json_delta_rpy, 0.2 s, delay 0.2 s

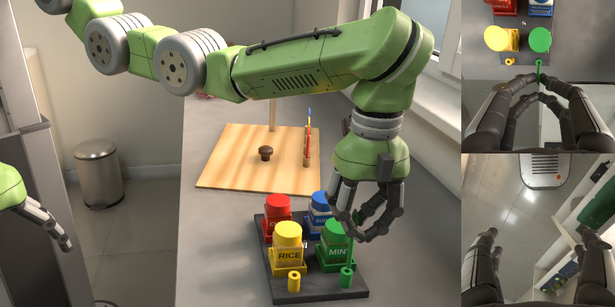R 383 -68 137, 0 0 -100, 0 100 0, 126, tips 18 -74 147, 18 74 147, -18 74 147, -18 -74 147. L 674 335 155, 0 0 -100, 59 81 0, 0, tips 18 7 146, 18 -8 147, -18 -4 146, -18 5 146. Base. Camera 900 -95 508, -68 57 -46, 65 76 -2

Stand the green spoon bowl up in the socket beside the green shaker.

{"left": {"position": {"x": 0.7, "y": 0.1, "z": -3.3}}}
